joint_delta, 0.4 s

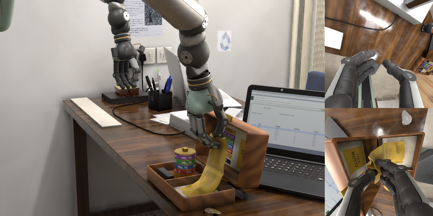R joints 89 51 -117 93 -50 -10 -56, 584 -326 147, 25 3 -97, -96 -10 -25, 0, tips 0 -8 146, 23 1 146, 0 9 149, -23 0 146. L joints 94 56 -116 108 -53 -1 -105, 508 244 191, 11 -24 -97, 41 -87 26, 18, tips 0 18 145, 23 -17 147, 0 -17 147, -23 -17 147. Torso joints 836. Base. Camera 113 -1430 529, 28 93 -24, 96 -29 0

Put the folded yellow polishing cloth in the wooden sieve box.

R460479488460547497485500t500507497i500500500m500492497r500501500 L496499499497504498498501t500500500i500500500m500500500r500500500 T503 B500500500
